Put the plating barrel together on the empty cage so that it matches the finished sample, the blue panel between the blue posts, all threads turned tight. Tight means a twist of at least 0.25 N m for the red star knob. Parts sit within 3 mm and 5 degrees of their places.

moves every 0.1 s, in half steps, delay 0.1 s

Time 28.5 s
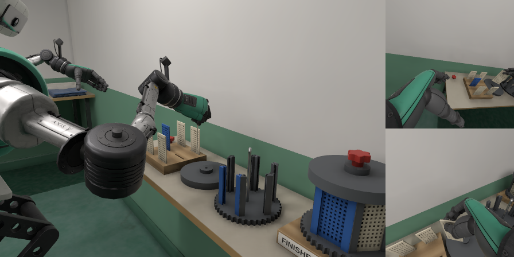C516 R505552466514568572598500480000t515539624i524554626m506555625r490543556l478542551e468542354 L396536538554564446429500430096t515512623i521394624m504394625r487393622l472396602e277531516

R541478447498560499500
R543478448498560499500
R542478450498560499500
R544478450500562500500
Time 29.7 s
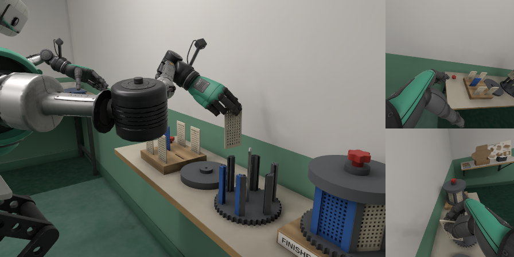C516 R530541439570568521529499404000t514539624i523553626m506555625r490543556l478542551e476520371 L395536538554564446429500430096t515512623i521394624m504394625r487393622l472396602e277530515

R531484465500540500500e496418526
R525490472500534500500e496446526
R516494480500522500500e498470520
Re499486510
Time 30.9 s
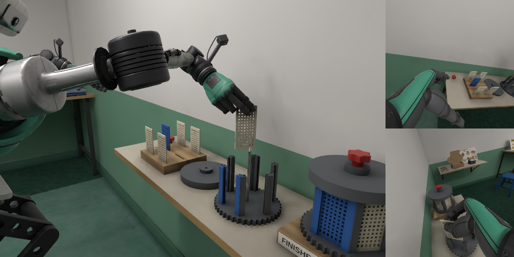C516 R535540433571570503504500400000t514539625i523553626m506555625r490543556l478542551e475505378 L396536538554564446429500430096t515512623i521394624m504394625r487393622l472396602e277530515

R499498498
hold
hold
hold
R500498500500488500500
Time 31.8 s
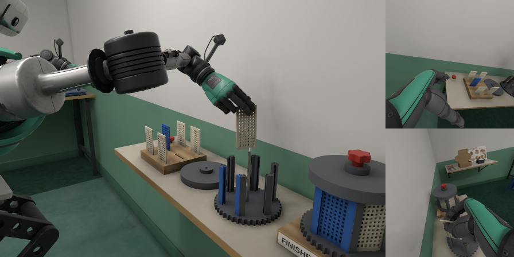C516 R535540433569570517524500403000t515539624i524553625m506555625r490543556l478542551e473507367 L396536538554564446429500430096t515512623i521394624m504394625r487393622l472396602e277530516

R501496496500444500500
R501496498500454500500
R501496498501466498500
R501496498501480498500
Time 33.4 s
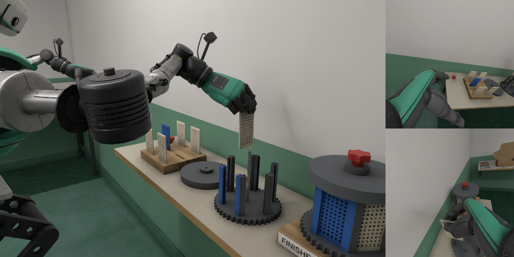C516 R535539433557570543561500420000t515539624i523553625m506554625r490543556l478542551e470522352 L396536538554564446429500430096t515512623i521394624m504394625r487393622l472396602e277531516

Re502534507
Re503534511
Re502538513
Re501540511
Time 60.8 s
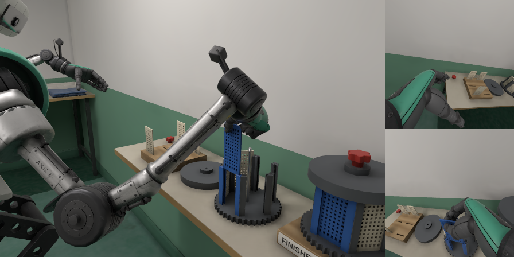C516 R521546409464568564585495552000t515539624i524554625m506554625r490543556l478542551e454569357 L396536538554564446429500430096t515512623i521394624m504394625r487393622l472396602e277531516

hold
hold
hold
R498516499
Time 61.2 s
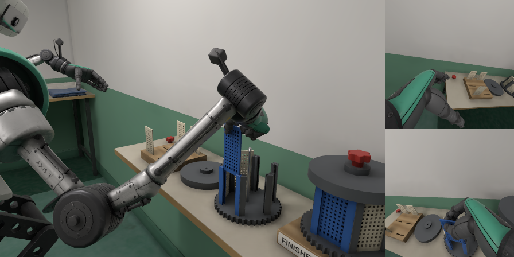C516 R521547409464568564585495552000t515539624i524554625m506554625r490543556l478542551e454569357 L396536538554564446429500430096t515512623i521394624m504394625r487393622l472396602e277531516

R498536499
R498556499
R500564500
R500570500
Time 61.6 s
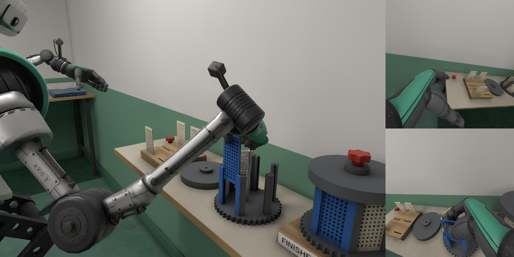C516 R521556409464568564585495552000t515539624i524554625m506554625r490543556l478542551e450573357 L396536538554564446429500430096t515512623i521394624m504394625r487393622l472396602e277531516

R500568500500502500500
R500558500
R500548500
R500534500
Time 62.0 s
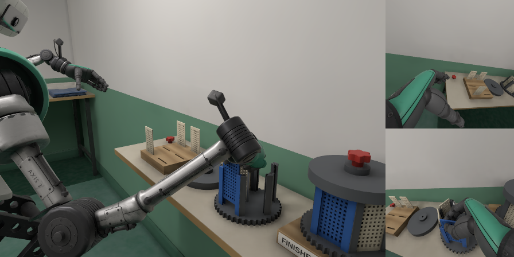C516 R521569409465567565585495552000t515539624i524554625m506554625r490543556l478542551e445577358 L396536538554564446429500430096t515512623i521394624m504394625r487393622l472396602e277531516

R500526500
R500512500
hold
hold
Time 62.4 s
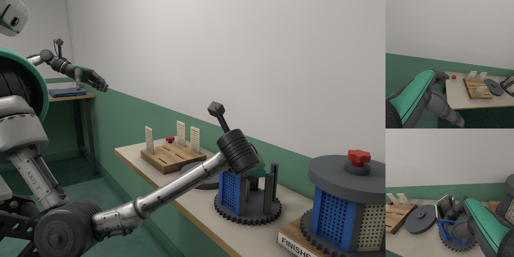C516 R521572409465568565585495552000t515539624i524554625m506554625r490543556l478542551e444578358 L396536538554564446429500430096t515512623i521394624m504394625r487393622l472396602e277531516

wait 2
Rt500503499i500498499m500498499
R500496500t501500500i500499500m500499500
Rt500499500i500501500m500501500
R500492500t500499500i500502500m500502500
R500478500t500498500i500503500m500503500
R499458502t500497500i500503500m500503500
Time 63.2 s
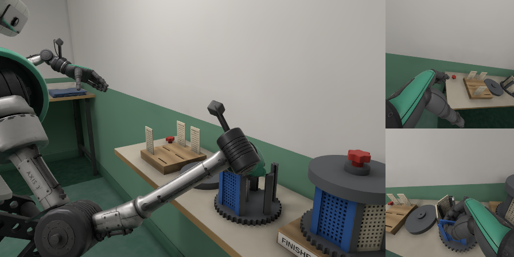C516 R521571409465567565585495552004t515537624i524555625m507555625r490543556l478542551e444578358 L396536538554564446429500430096t515512623i521394624m504394625r487393622l472396602e277531516

R497434512t500492500i500509500m500509500r500498504l501498502
R493422529r500499503l501497503
R485432564500498500500r500498507l500499504
R480460596499498502500r500500504l500499503
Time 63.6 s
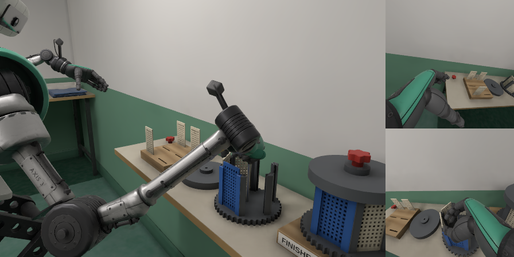C516 R520558413465568565585495552019t515530624i524564625m507564625r490542559l479539553e449574359 L396536537554564446429500430096t515512623i521394624m504394625r487393622l472396602e277531516

R476486618499498502500i500501500r500500504
R474502624499498502500r500500502l500500502
R473510628499498502500r500500502l500500502
R473510628499498502500r500500502
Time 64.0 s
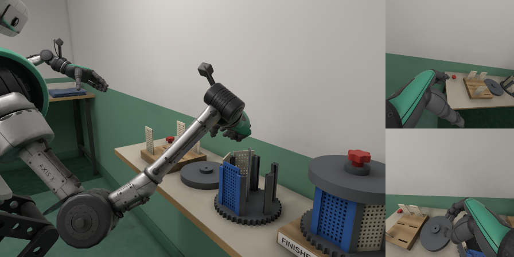C516 R515556436463568563584497554021t515529624i524565625m507565625r490541564l478539557e451575366 L396536538554564446429500430096t515512623i521394624m504394625r487393622l472396602e277531516

R473510628500498500500l501500502
R473510628500498500500r500499501e509504563
R473512628500498500500r500499501l500500502e509502569
R475510628499498502500l500500501e508498571
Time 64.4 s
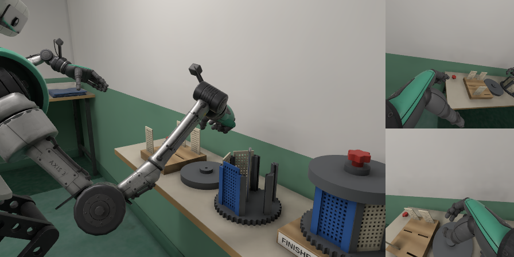C516 R508558465461568562583498555022t515528624i524565625m507565625r490541566l479539559e453575378 L396536538554564446429500430096t515512623i521394624m504394625r487393622l472396602e277530516

R475512626e508496573
R475510626500498500500
R474518617
R478524602499500502500
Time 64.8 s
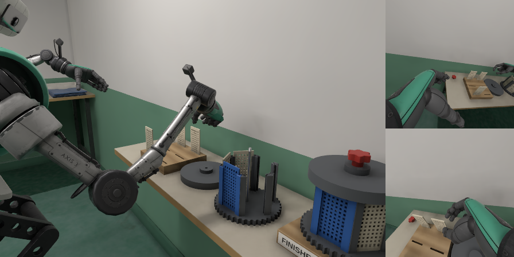C516 R503560486459568560582499557022t515528624i524565625m507565625r490540566l479539559e454574393 L396536538554564446429500430096t515512623i521394624m504394625r487393622l472396602e277530516

R486534567
R495538532500500500500
R498530506
hold
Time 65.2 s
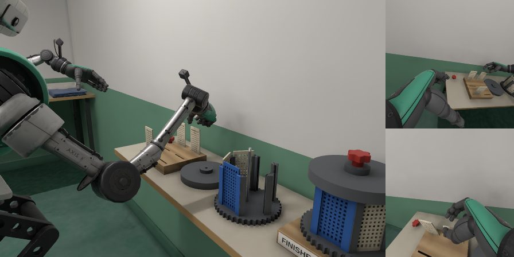C516 R500566498458568560582500557022t515528624i524565625m507565625r490540566l479539559e452575397 L396536538554564446429500430096t515512623i521394624m504394625r487393622l472396602e277531516

hold
hold
hold
R500512500t500504500i500496500m500496500
R500524500
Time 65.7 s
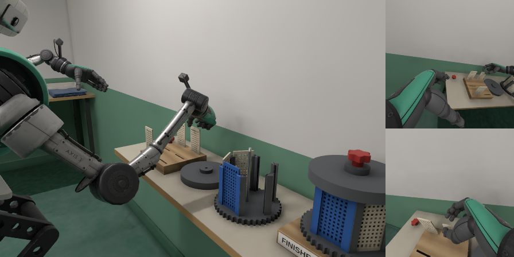C516 R500567498458568560582500557021t515529624i524565625m507565625r490540566l479539559e452575397 L396536538554564446429500430096t515512623i521394624m504394625r487393622l472396602e277530516

R500532500i500495500m500496500
R500526500t500503500i500495500m500495500
R501516498i500495500
Rt500503500i500495500m500495500
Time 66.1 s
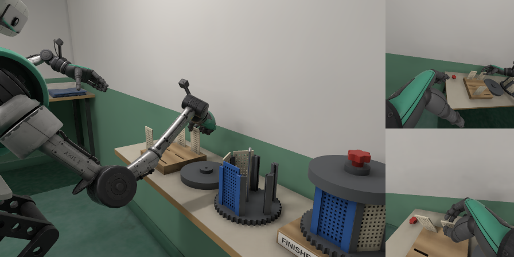C516 R500573498458568560582500557011t515533624i524559625m507559625r490540566l479539559e450577396 L396536538554564446429500430096t515512623i521394624m504394625r487393622l472396602e277531516

Rt500503500i500495500m500495500
Rt500503500i500495500m500495500
Rt500503500i500495500m500495500
Rt499500500i499498500m500499500
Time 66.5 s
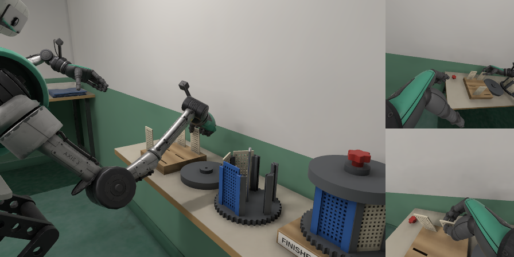C516 R500573498458568560582500557002t515536624i524553626m507553625r490540566l479539559e450577396 L396536538554564446429500430096t515512623i521394624m504394625r487393622l472396602e277531516

R500500500t500504499i499498499m499499499r500500499
Rt501509497i499497498m499497498r500500497l501500497
hold
Ri499496498m500496498r500500497
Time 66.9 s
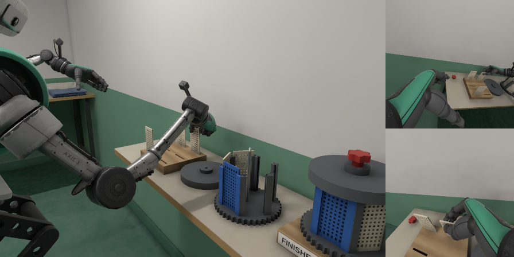C516 R500573498458568560582500557001t515537624i524552625m506553625r490540564l479539558e450577396 L396536538554564446429500430096t515512623i521394624m504394625r487393622l472396602e277531516

Rr500500497l501500497
R500488500t500507498r500500497
R500470500i499496499r500500497
R505446491r500500497l500500498
